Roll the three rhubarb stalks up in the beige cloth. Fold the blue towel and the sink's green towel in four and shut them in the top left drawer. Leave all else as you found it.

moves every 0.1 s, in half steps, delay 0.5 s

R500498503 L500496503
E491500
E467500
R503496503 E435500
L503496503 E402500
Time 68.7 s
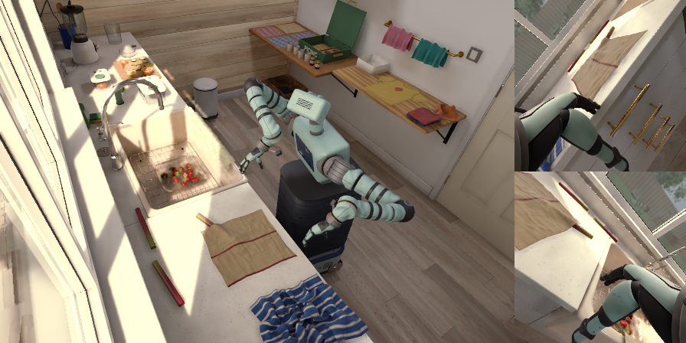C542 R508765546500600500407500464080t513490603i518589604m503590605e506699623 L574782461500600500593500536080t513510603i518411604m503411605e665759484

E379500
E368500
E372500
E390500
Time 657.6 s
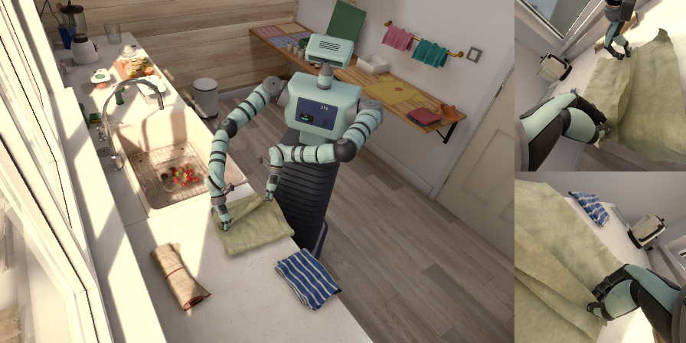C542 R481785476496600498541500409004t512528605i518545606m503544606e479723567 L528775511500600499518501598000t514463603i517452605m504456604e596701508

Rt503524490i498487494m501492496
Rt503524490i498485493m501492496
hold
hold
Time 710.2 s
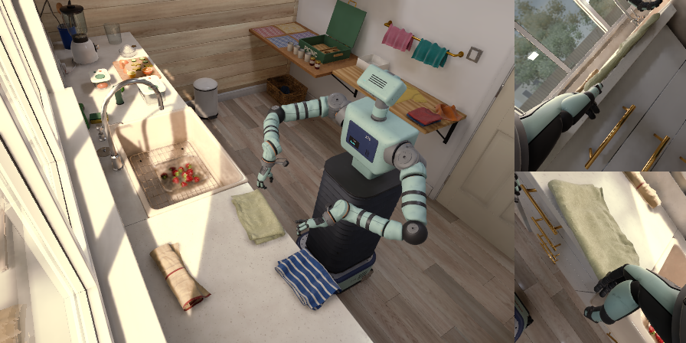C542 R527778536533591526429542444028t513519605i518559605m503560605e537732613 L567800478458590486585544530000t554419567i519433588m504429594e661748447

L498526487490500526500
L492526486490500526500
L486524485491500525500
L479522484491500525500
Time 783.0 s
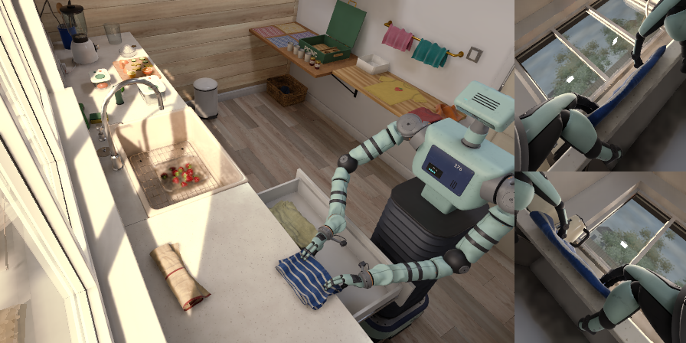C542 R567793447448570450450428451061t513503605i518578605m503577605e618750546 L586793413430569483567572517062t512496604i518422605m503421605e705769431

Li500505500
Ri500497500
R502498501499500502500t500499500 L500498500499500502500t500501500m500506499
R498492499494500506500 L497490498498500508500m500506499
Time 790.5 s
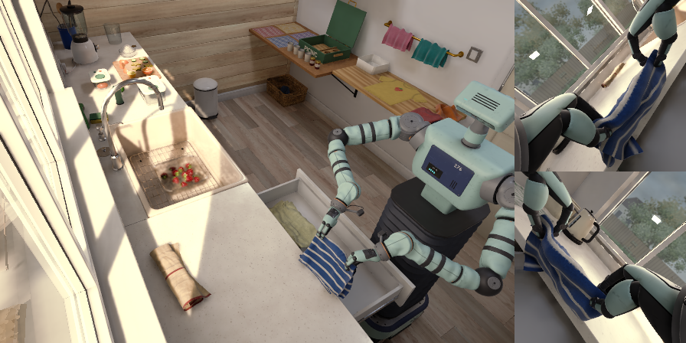C542 R579763453480594474432467434000t514535603i516548604m504547605e602718554 L597763420467594497592533523001t513469604i514454605m504455605e700742395

R537512521509500489500 L537512521505500487500
R535512520507500492500 L536512518504502489500
R535514520507500492500 L535514520503502490500
R533516519505500491500e500500504 L533516519502500492500
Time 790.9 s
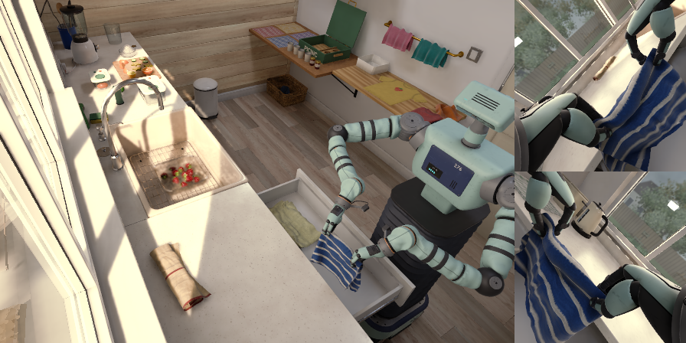C542 R586764457490598482430480432000t514534603i516548604m504547605e601716555 L605764424479598501595520524001t513469604i514454605m504455605e701742395

R533518519503500495500 L533518519502500492500
R533520519505500496500 L533522519501500494500
R533524519505500496500 L534524517503500495500
R534528517503500495500 L534526517503500495500
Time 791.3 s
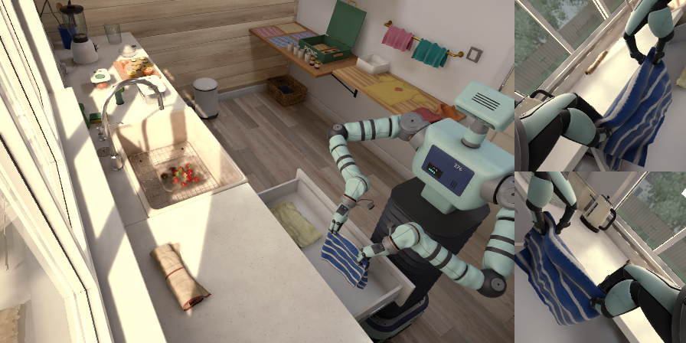C542 R594768461497599488428489431000t514534603i516548604m504547605e601716557 L613768428487599505597511524001t514468604i514454605m504455605e704743394

R531528518503500495500 L531530518501500494500
R531528518 L531530518501500494500
R530530517502500497500 L530528517502500497500
R528528516502500497500 L528526516502500497500
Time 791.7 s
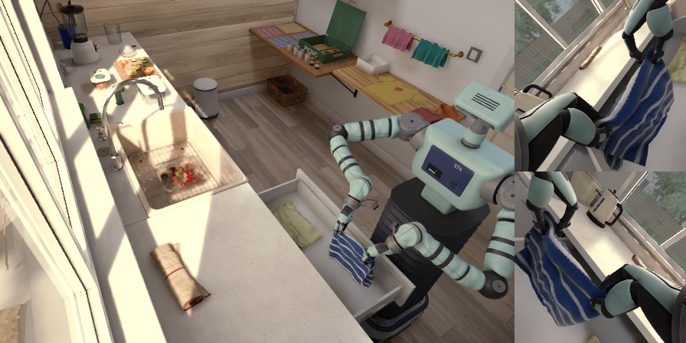C542 R601773465500600491428494431000t514534603i516548604m504547605e602719558 L620773432492599506597507524001t514468604i514454605m504455605e707747395

R524524514502500497500 L524524514
R523520513 L523522513502500497500
R519516511501500498500 L520516509
R512508507 L513508505
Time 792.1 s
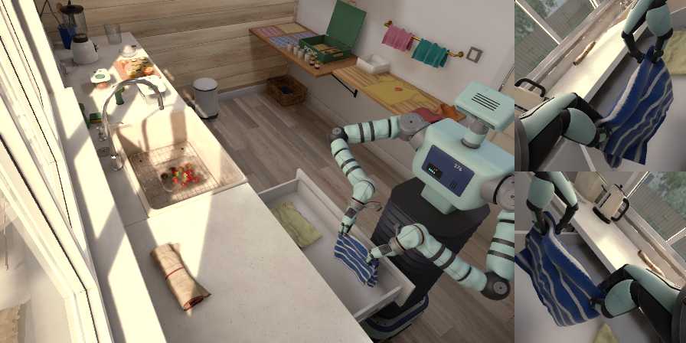C542 R608781469504600492428497431000t514534603i516547604m504547605e603723560 L626780436495600508597503524001t514468604i514454605m504455605e712751396

hold
hold
L500496500
hold
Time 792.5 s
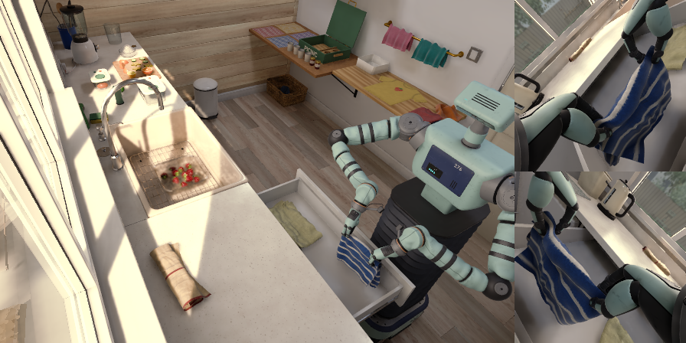C542 R613786472506600493428499431000t514534603i516547604m504547605e605727561 L631786438498600509597500524001t514468604i514454605m504455605e716753397

hold
hold
hold
hold
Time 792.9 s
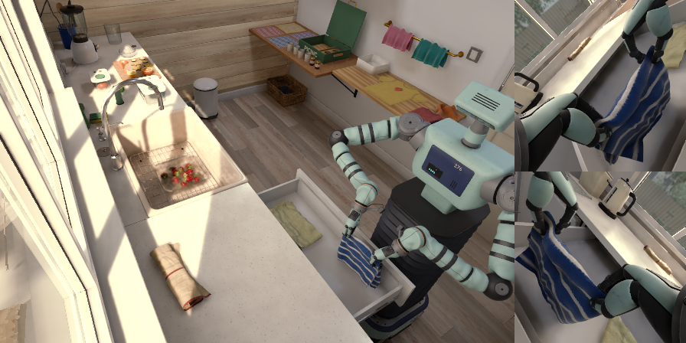C542 R613786472506600493428500431000t514534603i516547604m504547605e605728561 L632786439498600509597500524001t514469604i514454605m504455605e716754398

hold
R502508501503500499500 L502508501
R500518500 L500518500501500498500
R498520499501500498500 L498520499e497498501
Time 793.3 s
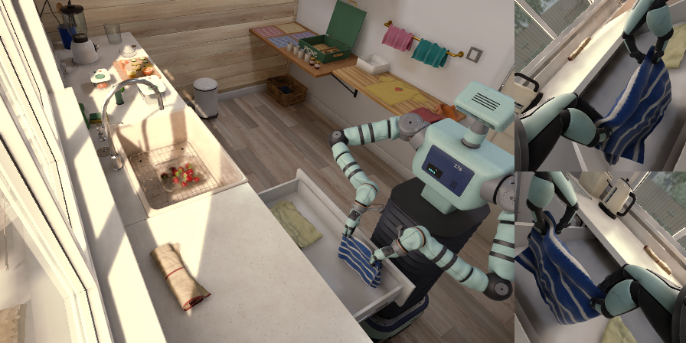C542 R613786472506600493428500431000t514534603i516547604m504547605e605728561 L632786439498600509597500524001t514469604i514454605m504455605e716754398

R497520498501500498500 L497520498499500497500
R495516497501498498500 L495516497500500496500
R493512496502500497500 L493510496
R487508495e495492488 L488506493501500498500
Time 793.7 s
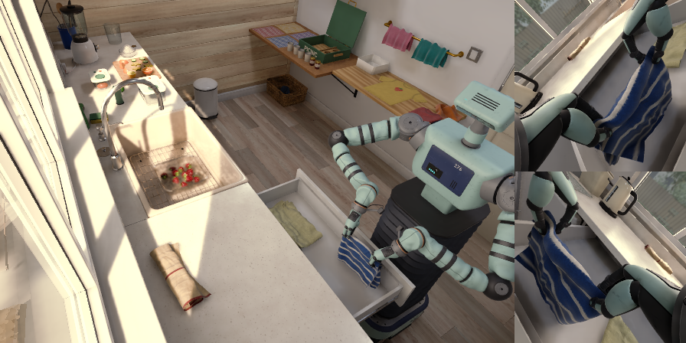C542 R613788472506600495428501431000t514534603i516547604m504547605e605729561 L631788439498600509597499524001t514469604i514454605m504455605e716754398

R484506491502500497500e493490487 L485506489502500497500
R481504489502500497500 L482506487503500495500
R479504488502500497500 L479504488
R476504489503500495500 L477504487502500497500
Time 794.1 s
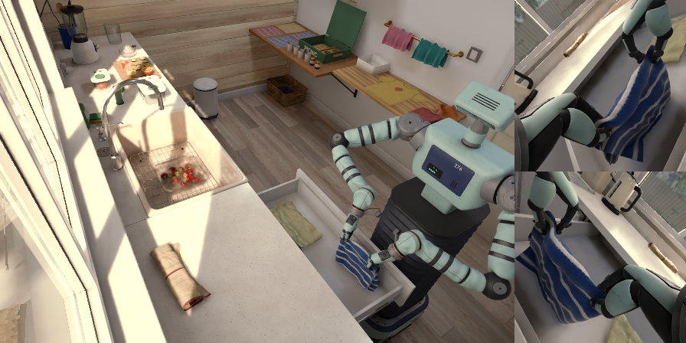C542 R611793471508600496428503431000t514534603i516547604m504547605e606730560 L630792438501600509597497524001t514469604i514454605m504455605e715754398

R476504489503500495500 L477506487503500495500
R479506488504500497500m500495497 L479504488502500497500
R481508489504500497500 L481506489502500497500
R483508490502500497500 L483508490500500496500
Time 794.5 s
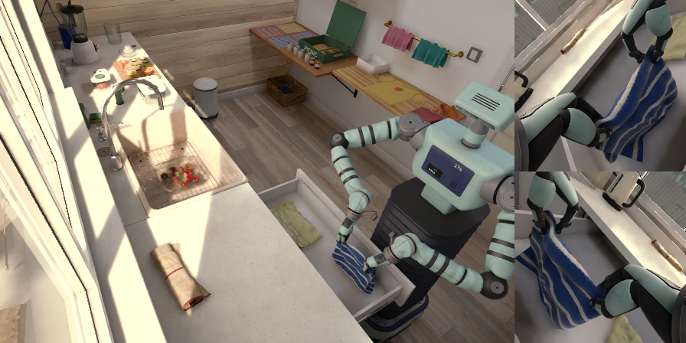C542 R607795469511599497428506431000t514534603i516547604m504547605e605729557 L625794435504599511597494524001t514469604i514454605m504455605e711753398

R483508490502500497500 L483510490500500496500
R483510490504500497500 L483510490500500496500
R484512491504500497500 L483512490500500496500
R484514491504500497500 L484514491502500497500
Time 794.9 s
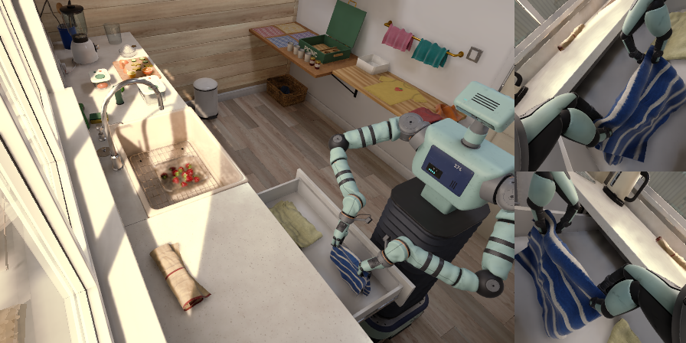C542 R602797466515599500428511431000t514534603i516547604m503547605e604728553 L620797433507599513597490524001t514469604i514454605m504455605e707751399

R483514493504500497500 L484514491502500497500
R484514491504500497500 L484514491500500496500
R484516491502500497500 L486516492501500494500
R484516491502500497500 L486516492501500494500
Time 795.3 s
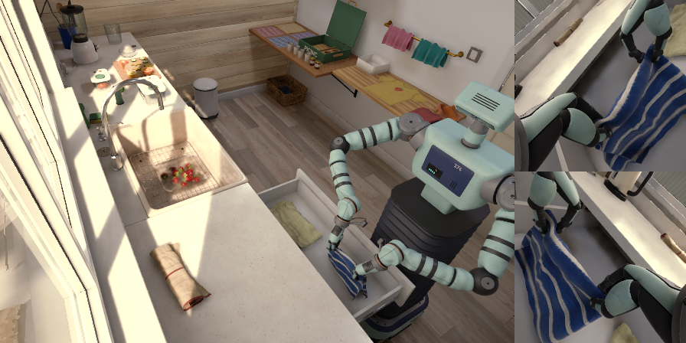C542 R598800464517598503429514431000t514534603i516547604m503547604e605728549 L616800430511598514596486523001t514469604i514454605m504455605e703750401

R485514494504500497500 L484514491500500496500
R488514493505500496500 L486514492500500496500
R488516493 L491514492500500496500
R490514494504500497500 L490514494500500496500
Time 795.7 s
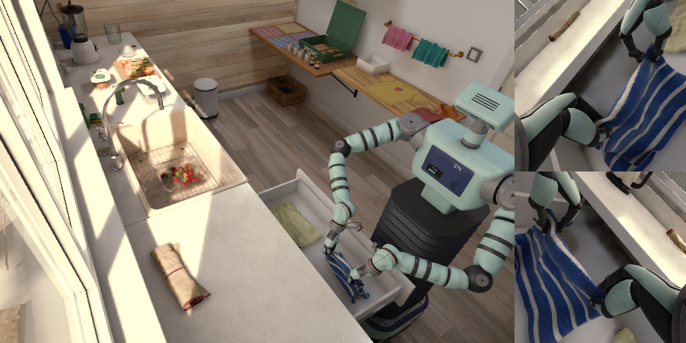C542 R594804461520598505429518432000t514534603i516547604m503547604e605729545 L613804428515598515595481523001t514469604i514454605m504455605e699750403

R490514497504500497500 L491514495502498497500
R491514495502502497500 L491514495502498497500
R491514495502502497500 L491514495502500497500
R493514496502500497500 L494514494502500497500
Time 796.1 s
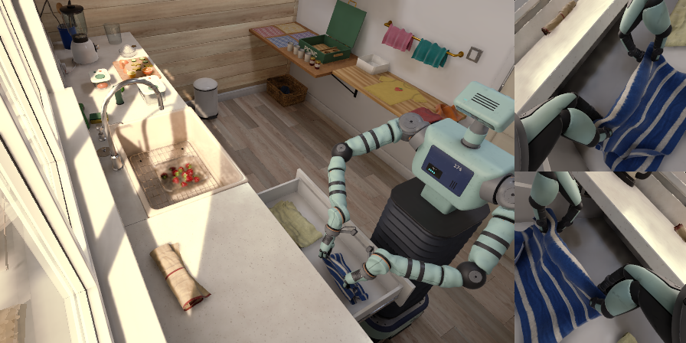C542 R591808459523597508430522432000t514534603i516547604m503547604e607731540 L609808426519597516595477523001t514469604i514454605m504455605e694749406

R492514498502500497500 L493512496502500497500
R493512496502500497500 L491512495502500497500
R491512495502500497500 L491512495
R488512493504500497500 L490512494499500497500
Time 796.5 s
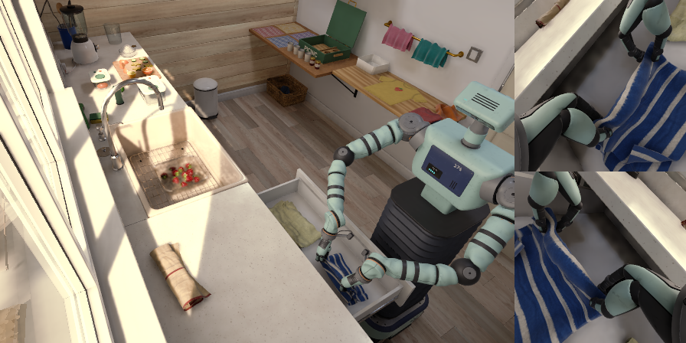C542 R588812458526596510430526433000t514534603i516547604m503547604e608733536 L607812425522596518594474523001t514469604i514454605m504455605e691748409

R486512492 L486512492500500496500
R483510493501500498500 L485510489
R485510494501500498500 L486508492499500497500
R488508493503500499500 L488508493499500497500
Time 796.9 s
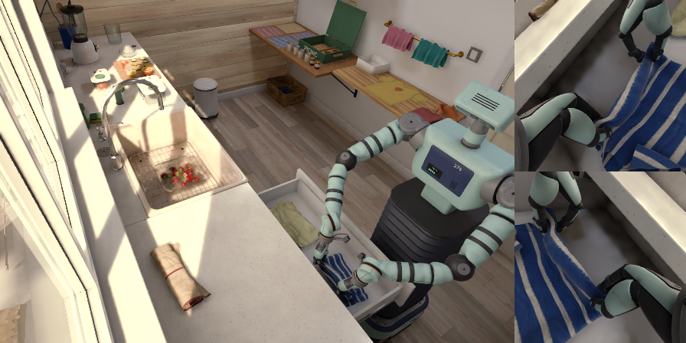C542 R586816457529595511431529433000t514534603i516547604m503547604e611735531 L605815424525595519593471523001t514469604i514454605m504455605e687748412

R490506494 L490506494
L497500498500500500500
L503496499
hold
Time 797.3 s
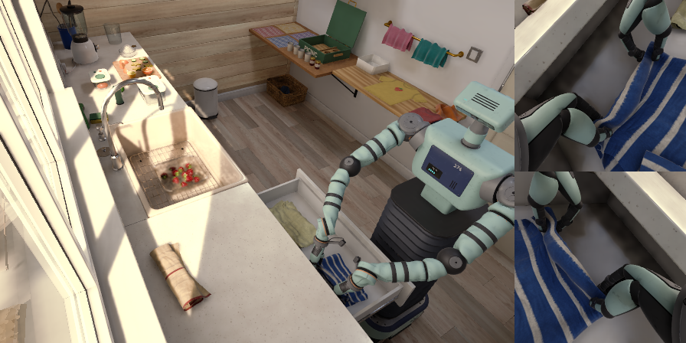C542 R583819455531594513432532434000t514534603i516547604m503547604e615737524 L601819422528594520592468522001t514468604i514454605m504455605e680745418

hold
hold
hold
R503496504
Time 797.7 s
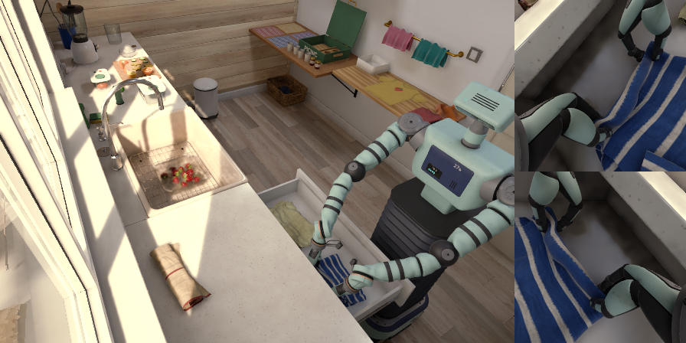C542 R581820454532594514432533434000t514534603i516547604m503547604e618738520 L599820421528594520592467522001t514468604i514454605m504455605e676743422

hold
R504494505
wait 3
Rt501512495i501491497m500497498 Lt501484494i502512495m500503498
R502496501499500502500t500500499i501501500m500505500 L504496500499500502500t500497498i503501499m500494500
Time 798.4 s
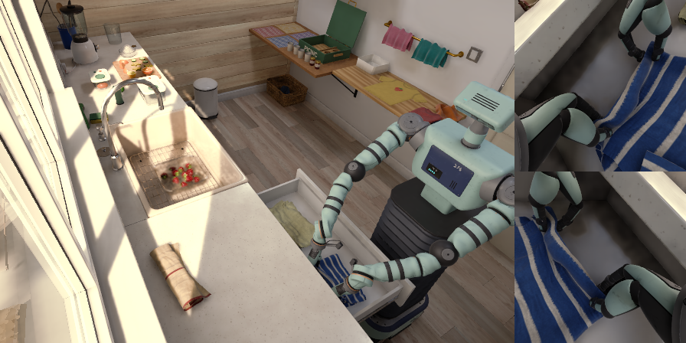C542 R581820454531594514432532434000t514534603i516547604m503547604e617738520 L599820421528594520592468522001t514468604i514454605m504455605e676743422

Rt499485501i501513501m500514501 Lt499512500i503487500m500485500
R503496502497500501500t499480502i500517501m500516501 L503496502498500503500t499518501i502482500m500485501
R503494502496500503500t499480502i500516501m500514501 L503496502500500504500t498520501i502481500m500485501
Rt500489501i500509500m500507500 Lt499511501i501489500m500492501
R503496502498500503500t500496500i500503500 L503494502501500503500t500504500i500497500m500496500
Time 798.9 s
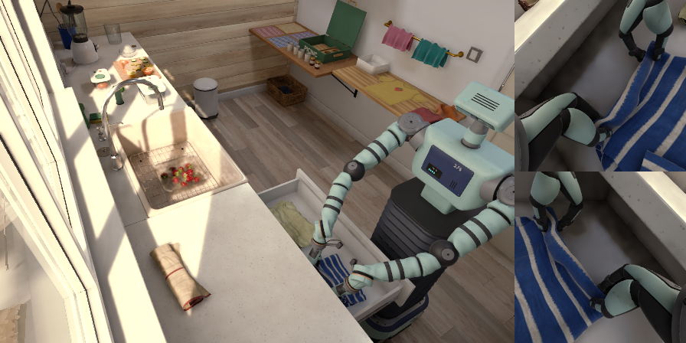C542 R581820454531594514432532434001t514534603i517547604m503548604e617738521 L599820421528594520592468523002t514468604i515454605m503453605e677743422

R503496502496500503500 L503494502500500504500
R503494502496500503500 L504496500497500505500
R503494502498500503500
R503496502498500503500 L503496502500500504500
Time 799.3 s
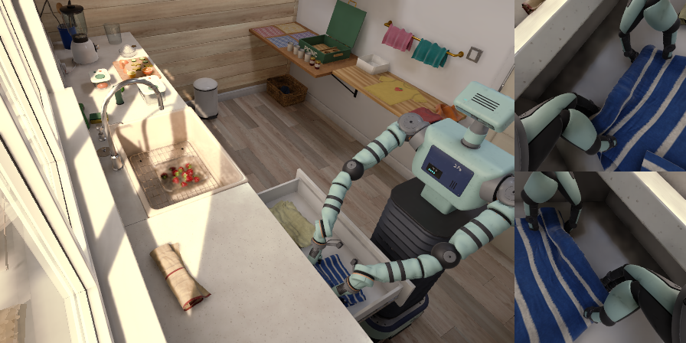C542 R581820454530595512432530434037t513515605i518564605m503564605e616738522 L599820421526595519593470523038t512486605i518435605m503436606e678744421

R503496502496500503500 L503494502499500506500
R503496504495500504500 L503494502499500506500
R503494504495500504500e493494508 L503494502499500506500
R503492502494502506500 L504492500498498508500
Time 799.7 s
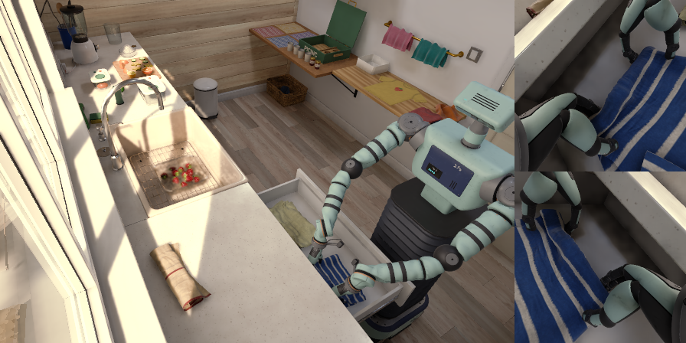C542 R581820454527596510431527433038t513514605i518565605m503565605e615738524 L599820421523596518594473523038t513486604i518435605m503435605e680745419

R503488504495502509500 L506486501497498510500
R504480505495502509500 L505478503496498511500
R504474505492502509500 L505474503495498513500e521502475
R507470504491502511500 L507470504495496513500
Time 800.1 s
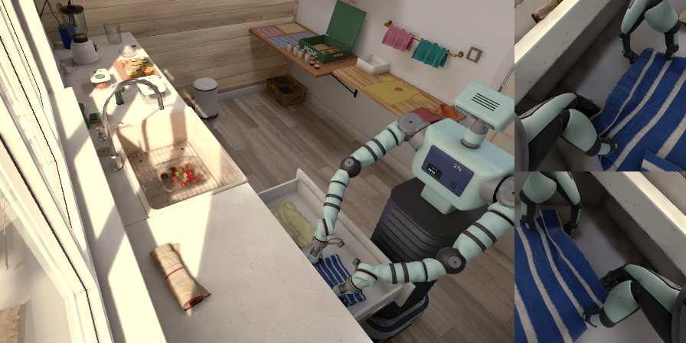C542 R581820454525597507430523432038t513514605i518565605m503565605e614737527 L599820421519597517595478523038t513486604i518435605m503435605e683747417

R506470506493504512500 L507468504493496512500
R505470507493504512500 L505472503494496510500
R505470507493504512500t500499500i500501500m500501500 L505474503495496509500t500496500i500503500m500503500
R505470512494504510500e491490525 L507478504496496507500i500502500m500501500
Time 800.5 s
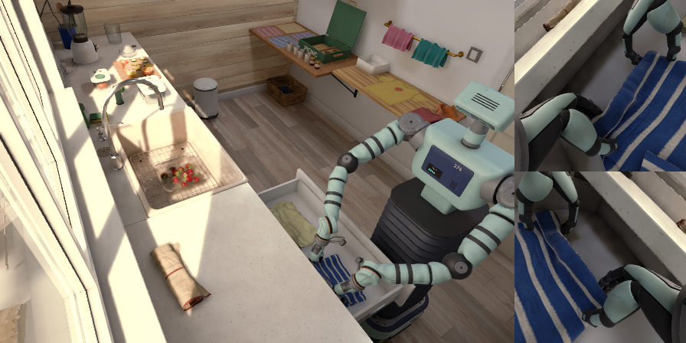C542 R581816455518598502428515433038t513514605i518565605m503565605e611735532 L599816421510598514596487525038t513486604i518435605m503435605e688748412

R506468517495504509500 L507482504495494504500t500489498i500506499m500503499
R508466523495504509500 L508484507496494503500t500498500i500501500m500501500
R509468533495504509500 L508486509497492501500t500492499i500506499m500504499
R510466540497502510500 L508486511497490501500t500503501i500500501m500501501
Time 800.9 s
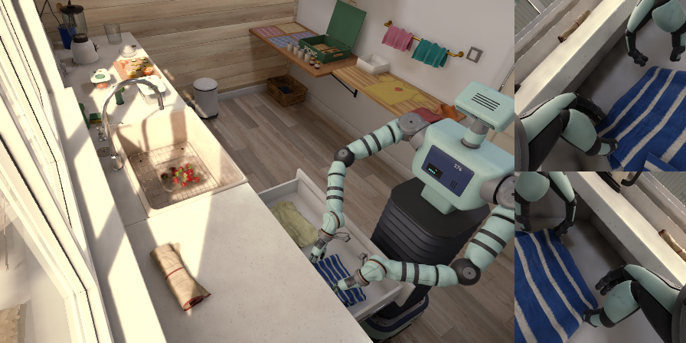C542 R581810456508600496425504434038t513514605i518565605m503565605e608733539 L600810421501599510596496529037t513486604i518436605m503436605e693749408

R510464543497504510500 L509486512497490501500m500501500
R510464543495504509500 L511488513497488501500
R511468545495504509500 L509490512496486500500i500499500
R509470544497504510500 L508492509497486498500
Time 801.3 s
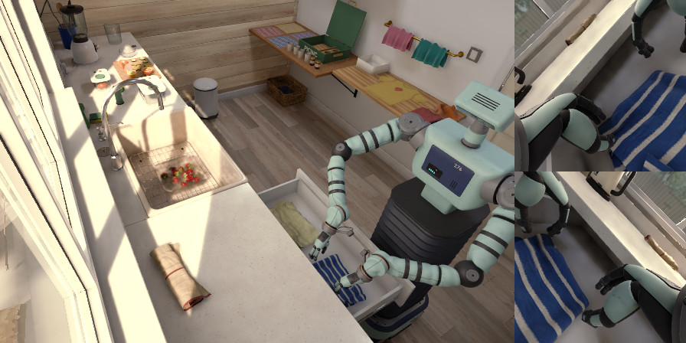C542 R582803461501600492423496437040t513513605i518566605m503566605e606732548 L601807422499600507594499534028t513480604i518440605m503438605e695751407

R506472542498504508500 L508494511498486499500t500497500i500504499m500502500
R504474541497502510500 L508498511497482498500m500501500
R504476541497502510500e504488541 L508502511497478496500t501491498i500507498m500502499
R502476545495504509500e504486541 L507506513498474495500t500499500i500499500m500501500
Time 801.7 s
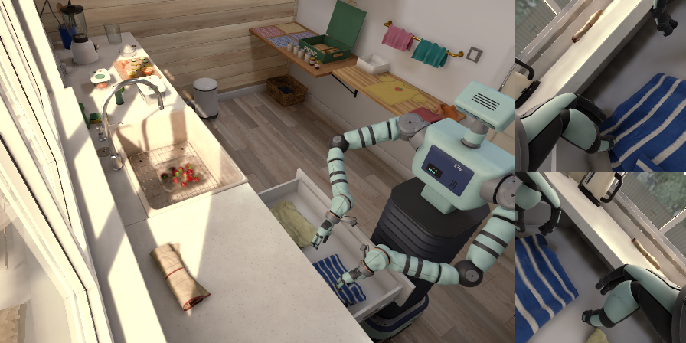C542 R584796470493599489421488439040t513513605i518566605m503566605e606730560 L603805425498600504591500543029t513482605i518440606m503439605e696753409

R501478547494504510500e509488544 L507510513498470492500t500493498i500503499m500502499
R501478547496504511500 L506514515498466492500t499502501i500498501m500501501
R502478545497504510500 L506516515498466492500t500498500i500501500
R501482542495504509500 L505518512498466492500t501492498i500505499m500502500
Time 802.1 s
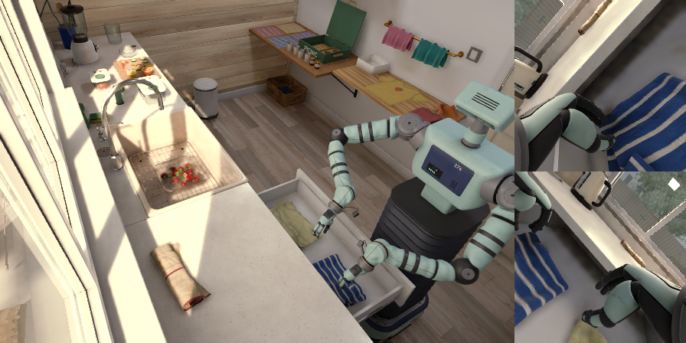C542 R584791479486598487421481441040t513513605i518566605m503566605e607728570 L604805427499600503584499555023t513478604i518444605m503441605e695755414

R501482539495502509500 L505514512498468495500t500499500i500500501m500501500
R502484533498502508500 L506512510498474495500t500504501i500498501m500501500
R501486526499502506500 L505510507498480495500
R501490514498502503500 L502502504499488497500e484492512
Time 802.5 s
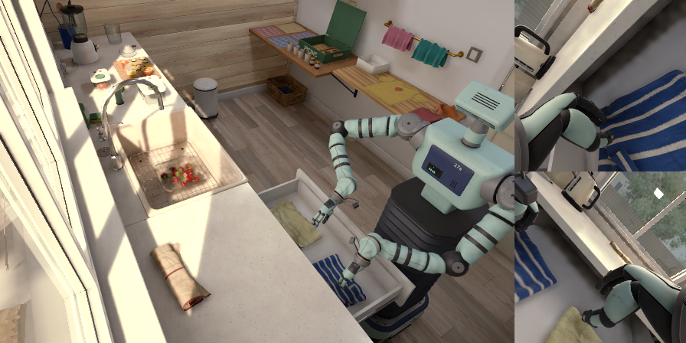C542 R584786490478596483421472445040t513513605i518566605m503566605e609725581 L605809430505600502567495574020t513476604i518444605m503442605e691757424

hold
hold
hold
hold
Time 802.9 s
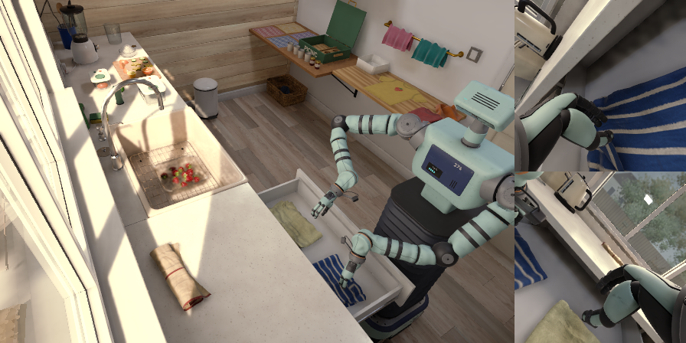C542 R583783498472594481422466447040t513513605i518566605m503566605e612723588 L606812432509600503550493586020t513476604i518444605m503443605e686757432

R503498499 L503498499
hold
R502498497 L502498497
hold
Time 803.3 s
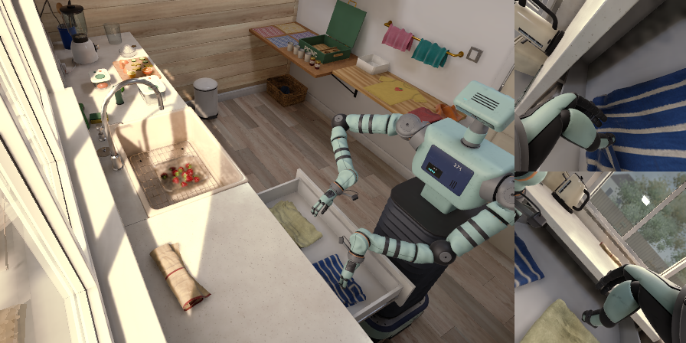C542 R583783498472594481422466448040t513513605i518566605m503566605e613723589 L606813433510600503549493587022t513478605i518443606m503443605e685757432

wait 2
L503506502t500497500i500502500m500501500
L503518504t500491498i500506499m500503499
L503524504t500496499i500502499m500501499
L504526505t500501500i500501500m500501500
L504520505
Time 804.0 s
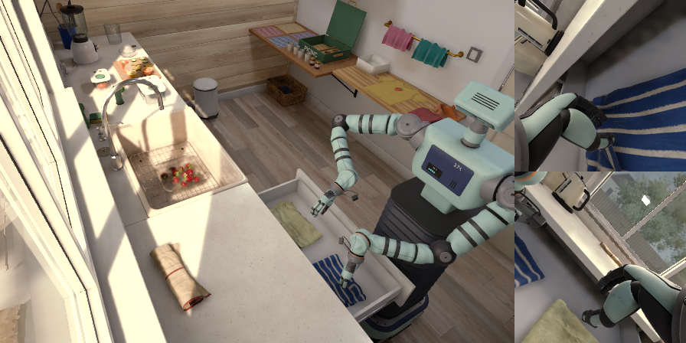C542 R583783498472594481422466448040t513513605i518566605m503566605e612724588 L606813432510600503549493587022t513478605i518443606m503443605e685756432

L505514503t500503501i500499501
L509506500
L510498499
L514496496
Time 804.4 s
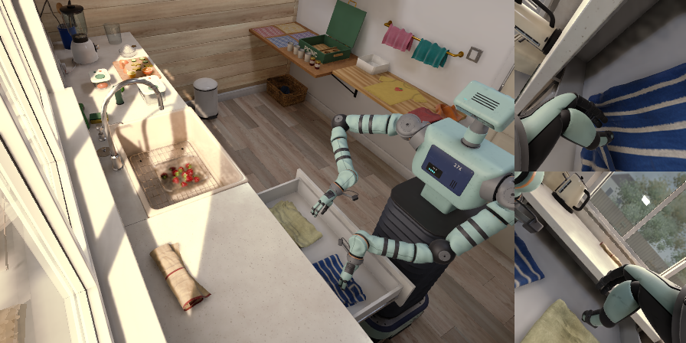C542 R583783498472594481422466448040t513513605i518566605m503566605e612724588 L606817433510599503549493587014t513472604i518447605m504445604e685756434

L519498495
L521496491
L523496492
L524496490
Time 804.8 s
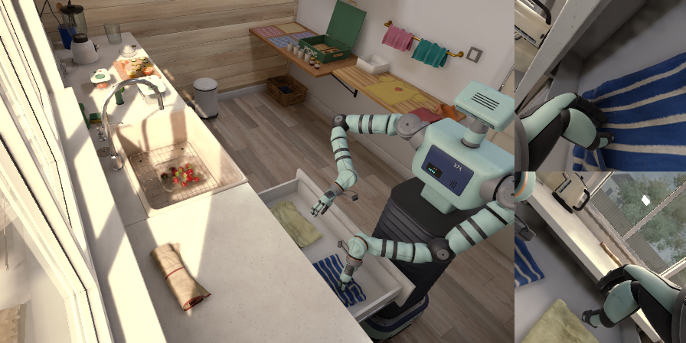C542 R583783498472594481422466448040t513513605i518566605m503566605e612724588 L607821434509600503549493587018t513476605i518445606m503445605e685757434

L524496490
L523498492
L523498492
L522496494
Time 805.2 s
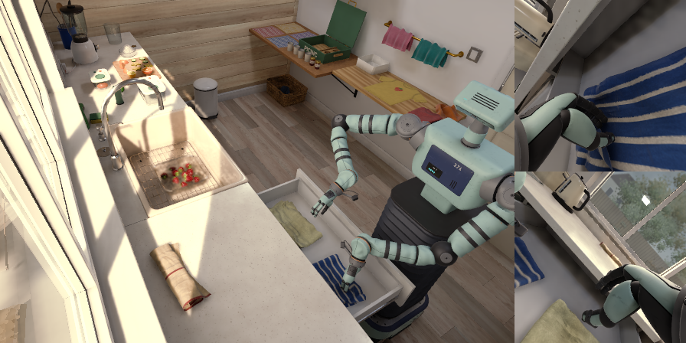C542 R583783498472594481422466448040t513513605i518566605m503566605e612724588 L610820432509600503549493587018t513476605i518445606m503445605e690760432

L524498495e516506488
L524498495e514504487
L524498495499500497500e514506492
L524500495
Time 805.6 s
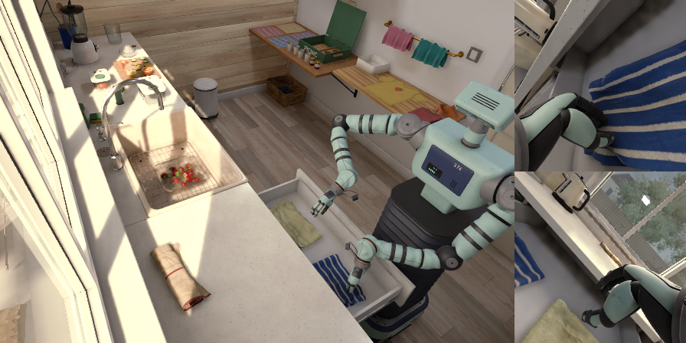C542 R583783498472594481422466448040t513513605i518566605m503566605e612724588 L615820431509600503549493587018t513476605i518445606m503445605e695763429

L521500496499500497500
L521498496499500497500
L523498497497500496500
L521500496
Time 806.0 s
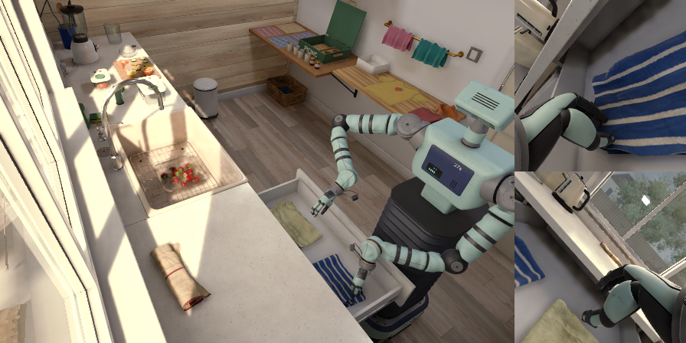C542 R583783498472594481422466448040t513513605i518566605m503566605e612724588 L620820430510599503549493587018t513476605i518445606m504445605e699764427

L520500497499500497500
L519500499499500497500
L518500501497500496500
L516500500
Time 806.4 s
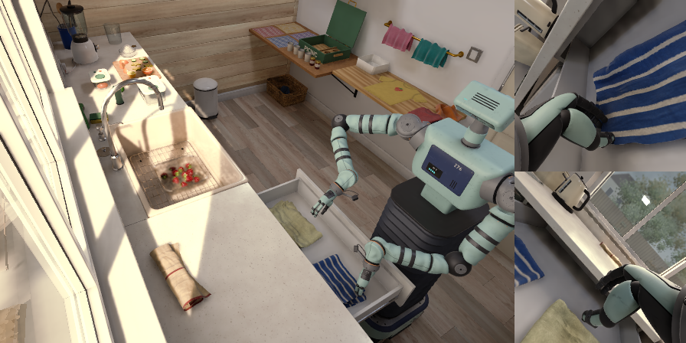C542 R583783498472594481422466448040t513513605i518566605m503566605e612724588 L624821429512599502549493587018t513476605i518445606m503445605e702766426

L514500499
hold
hold
hold
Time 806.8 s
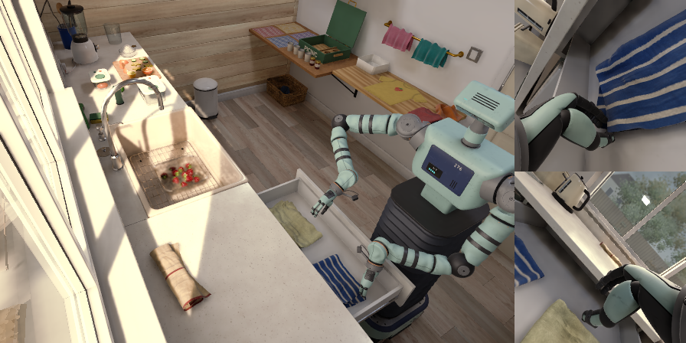C542 R583783498472594481422466448040t513513605i518566605m503566605e612724588 L628821428514599500549493587018t513476605i518445606m503445605e705768426

L503484499499502502500
L503472499499504502500
L502468497499504502500
L502464497500504504500
